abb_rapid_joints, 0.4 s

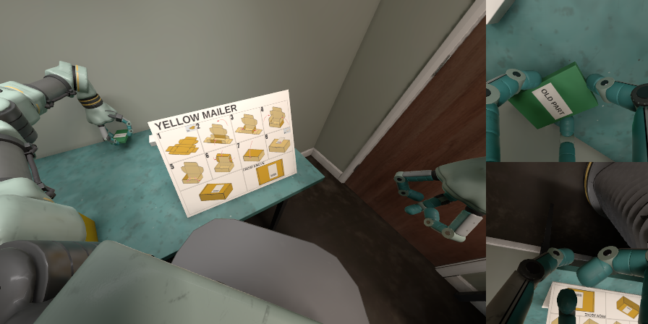R joints 98 67 -75 130 -111 120 85, 351 -278 175, 2 14 -99, -50 86 11, 9, tips 0 0 147, 16 10 109, -16 10 108. L joints 104 69 -116 50 -109 101 155, 445 676 59, 0 0 -100, -89 -46 0, 56, tips 0 31 146, 33 -19 146, -33 -19 146. Torso joints 311. Base. Head 17 49. Camera 100 24 503, 63 19 -75, 30 -96 0
T_ROB_R: MoveAbsJ [98.5,67.3,-74.9,129.9,-111.3,120.1,84.6], vmax, fine, tool0;
T_ROB_R: g_MoveTo 9.4;
T_ROB_R: Set_thumb [0.0,0.2,146.7];
T_ROB_R: Set_index [16.1,9.9,108.6];
T_ROB_R: Set_middle [-16.4,9.5,108.0];
T_ROB_L: MoveAbsJ [104.4,69.2,-116.0,50.1,-109.3,100.7,155.3], vmax, fine, tool0;
T_ROB_L: g_MoveTo 56.1;
T_ROB_L: Set_thumb [0.0,31.2,145.8];
T_ROB_L: Set_index [33.2,-19.4,146.2];
T_ROB_L: Set_middle [-33.4,-19.2,146.4];
Set_torso [311.4];
Set_base [0.0,0.0,0.0];
Set_head [17.2,48.8];

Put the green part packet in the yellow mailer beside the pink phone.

T_ROB_R: MoveAbsJ [98.4,67.3,-74.9,129.9,-111.3,120.1,84.7], vmax, fine, tool0;
T_ROB_R: g_MoveTo 9.6;
T_ROB_R: Set_thumb [0.0,-0.4,146.6];
T_ROB_R: Set_index [15.4,10.3,109.1];
T_ROB_R: Set_middle [-15.9,9.2,107.7];
T_ROB_L: MoveAbsJ [121.2,73.0,-121.5,65.9,-118.4,112.5,161.1], vmax, fine, tool0;
T_ROB_L: g_MoveTo 41.4;
T_ROB_L: Set_thumb [0.0,28.2,144.8];
T_ROB_L: Set_index [20.3,-16.2,143.2];
T_ROB_L: Set_middle [-19.6,-15.7,143.4];
Set_base [0.1,0.1,0.0];
